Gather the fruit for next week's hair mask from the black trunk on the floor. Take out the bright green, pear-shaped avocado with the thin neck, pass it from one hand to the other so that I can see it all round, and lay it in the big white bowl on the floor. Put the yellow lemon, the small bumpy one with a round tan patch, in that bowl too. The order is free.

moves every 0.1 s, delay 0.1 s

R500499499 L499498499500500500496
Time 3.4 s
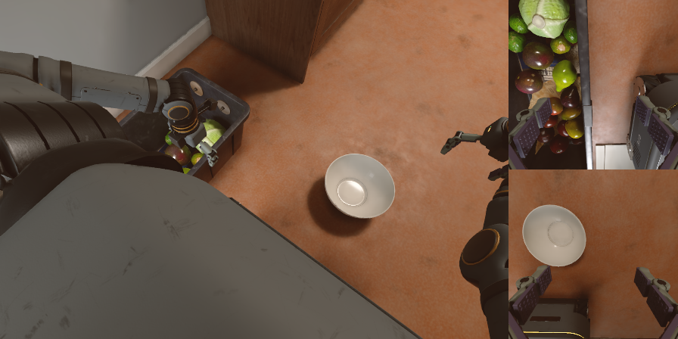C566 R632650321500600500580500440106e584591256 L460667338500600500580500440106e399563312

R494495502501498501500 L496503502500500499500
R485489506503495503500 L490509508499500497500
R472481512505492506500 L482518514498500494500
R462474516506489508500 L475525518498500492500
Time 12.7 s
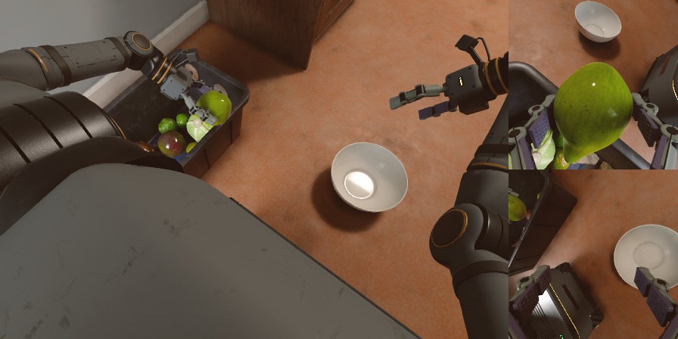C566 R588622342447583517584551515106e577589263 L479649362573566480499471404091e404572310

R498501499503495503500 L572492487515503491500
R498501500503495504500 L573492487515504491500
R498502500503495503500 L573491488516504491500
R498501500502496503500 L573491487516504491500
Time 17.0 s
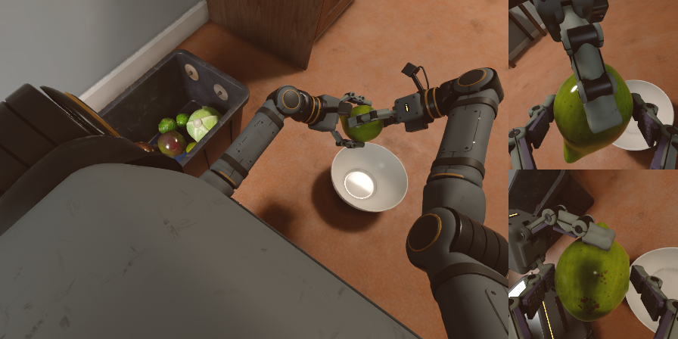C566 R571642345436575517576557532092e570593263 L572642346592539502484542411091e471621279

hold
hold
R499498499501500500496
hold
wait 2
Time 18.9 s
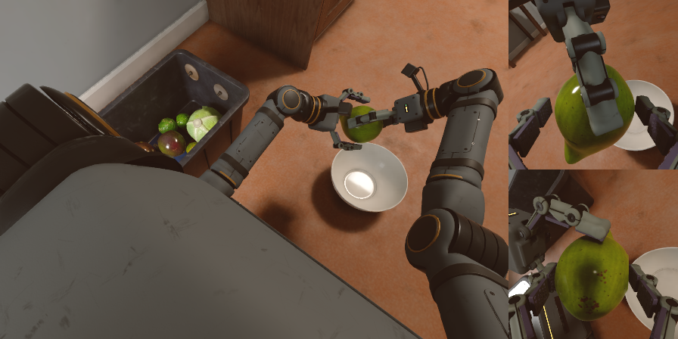C566 R571642345437575518576557532091e570593263 L572642346592539502484542411106e471621279

L485493499
L472489500
L460485501499499501500
R502502498500501499500 L449487504497497503500
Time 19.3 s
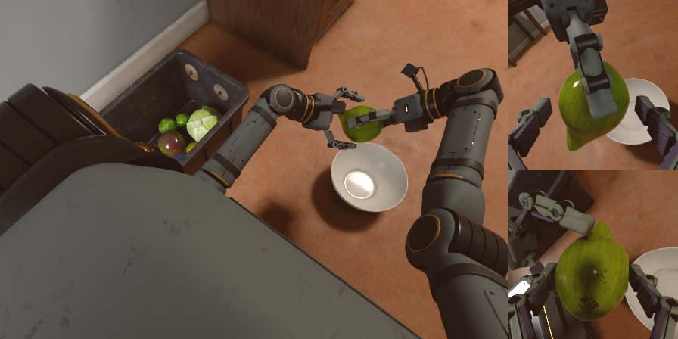C566 R571642345437575518576557532091e570593263 L566640346592539502484542411106e467621279

R507510496501503497500 L440493509494494507500
R513522494501505495500 L436502514491492511500
R519533491502508493500 L436509518489489515500
R524542489502510491500 L438513520488488517500
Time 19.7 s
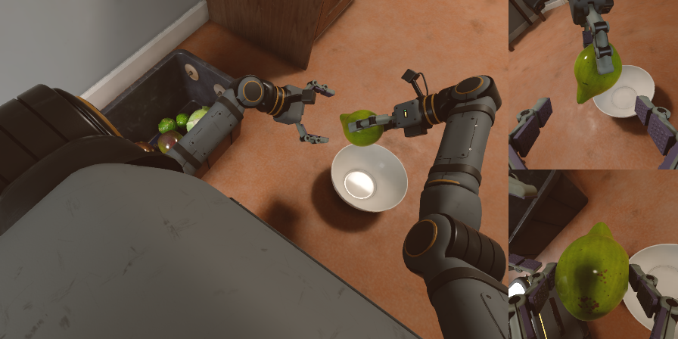C566 R573646344440577520579554529091e570595261 L547638349588547505487535407106e447619283

R529550487503512488500 L439515521488487517500
R532555486503513487500 L439517521487487518500
R533558485503514486500 L439517522487487518500
R533557485503514487500 L439517522487487518500
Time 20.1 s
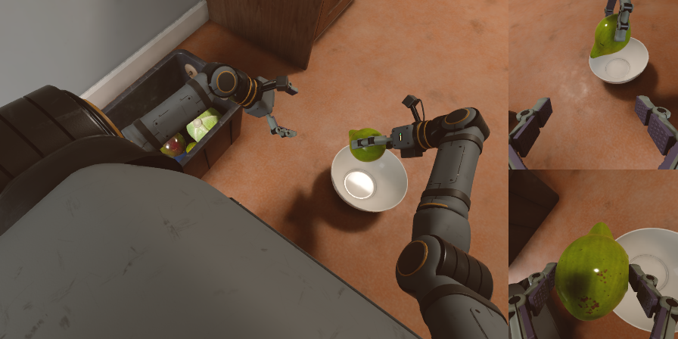C566 R582664340453583530588542520091e569601255 L527643355576564508495519402106e427609292

R530554485503514487500 L439517522488487518500
R527547487503512488500 L439516521488486518500
R521540488502511490500 L439516521488486518500
R515528492502508492500 L439516521487486518500
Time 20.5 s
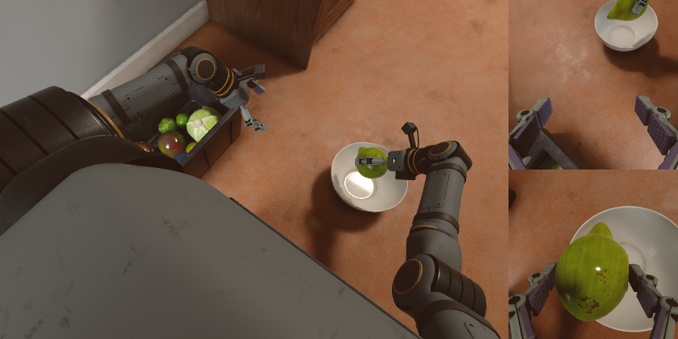C566 R592682336470588538595529507091e569606249 L507649362561579508508504400106e414596301

L439516521487487518500
R504504498 L439516520487487518500
L439515520488487518500
L438517519488487518500
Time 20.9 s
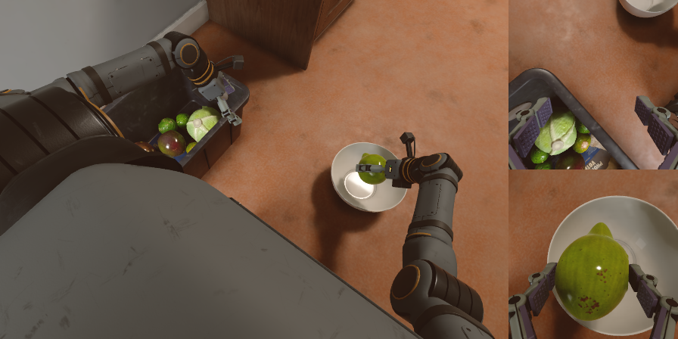C566 R595688334478589540597524502091e569608247 L487655369543590503523492403106e410586307

L437521517488487518500
L438528513488487517500
L440537508490487516500
L445545502492489515500
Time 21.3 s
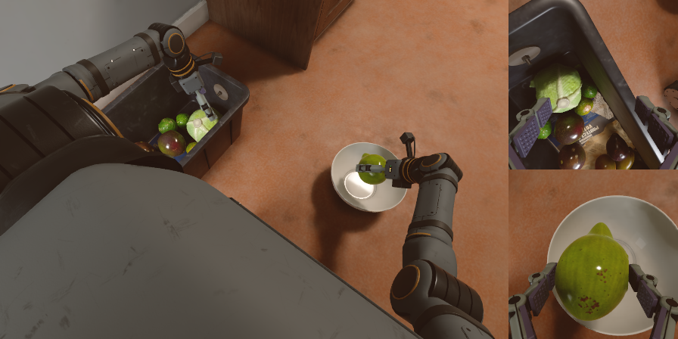C566 R595688334478589540597524502091e569608246 L466663375525597495540485410106e412586310

L452553495494490513500
L462556489497493510500
L472556484500495506500
L480550483502497504500
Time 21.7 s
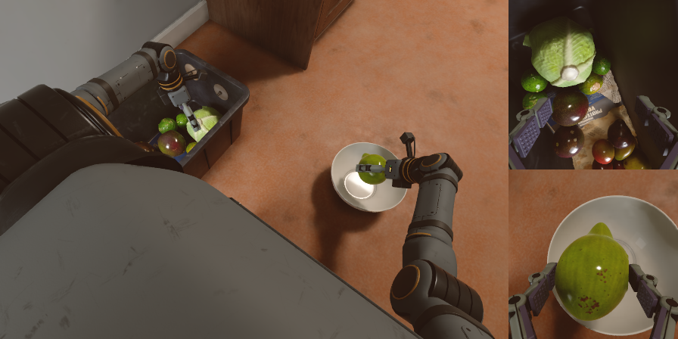C566 R595688334478589540597524502091e569608246 L450680374513599490552484416106e418594308

L487542484
L493529488502499502500
L497515493
hold
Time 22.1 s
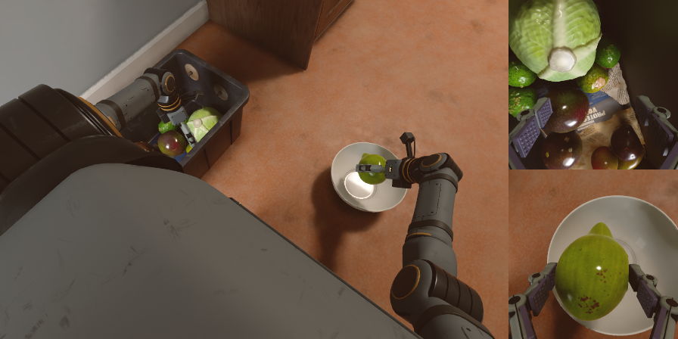C566 R595688334477589540597524502091e569608246 L446694369510599491554487417106e421600304

L500500499
hold
hold
hold
L500498500
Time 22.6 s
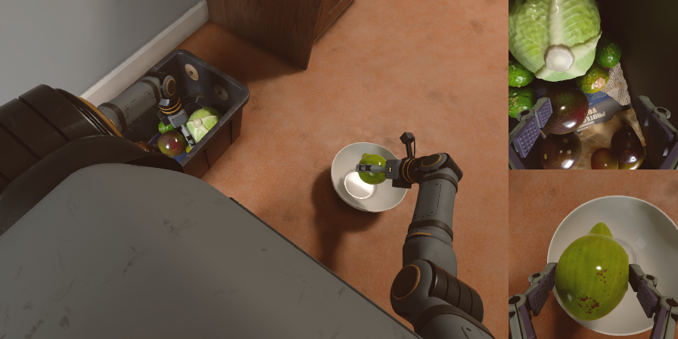C566 R595688334477589540597524502091e569608247 L446695368510599492554488417106e421601303

R501497500
hold
hold
R500497500
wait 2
R500504494501503497500 L501505500500500500469
R499511489501506494500 L502512500
R499522483502510491500 L503520499
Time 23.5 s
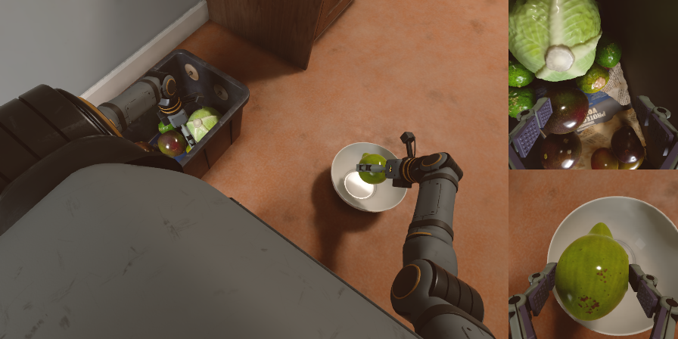C566 R595688334478589541597523501091e568608246 L446695369510599492554488417106e422601303

R499528483503512489500 L503524498
R500537484503514488500 L503528498
R501541488503514487500 L503530498
R502541493502512488500 L504531498
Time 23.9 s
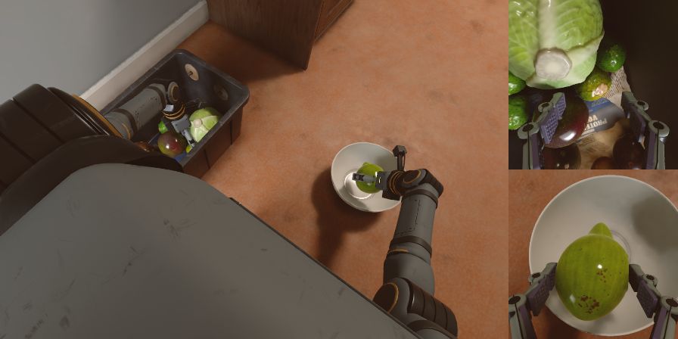C566 R595697329494589544599512489091e561613240 L447702368510599492554487417074e428605304

R502536498502510490500 L503529497
R502528502502507493500 L503525497
R501520502502505495500 L503521498501500500500
R500511502 L503517499
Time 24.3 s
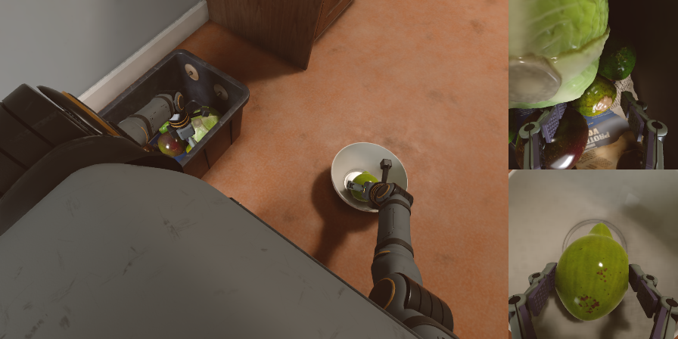C566 R596711328510588546597501477091e561612243 L448713368510599492554487417075e438608307

L502514499
hold
L500503499
hold
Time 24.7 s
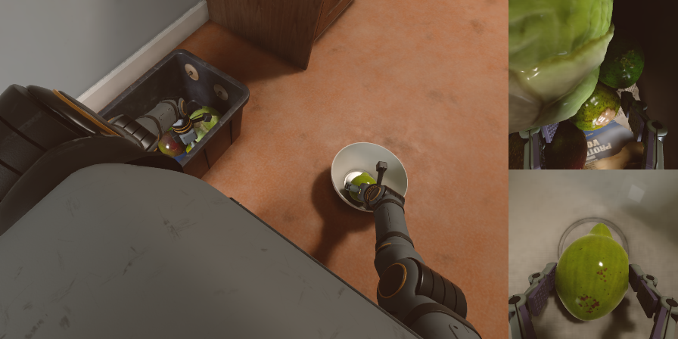C566 R596714328514587547597499475091e564609247 L448718367511599492554487417075e444608311

hold
R501497499500500500513 L500498500500500500489
hold
hold
R499500499
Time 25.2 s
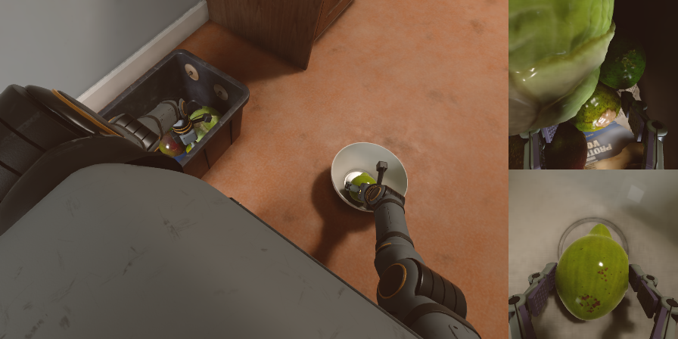C566 R596713328514587547597498475094e564609247 L448719367510599492554488417075e444608311

hold
L500499500
hold
hold
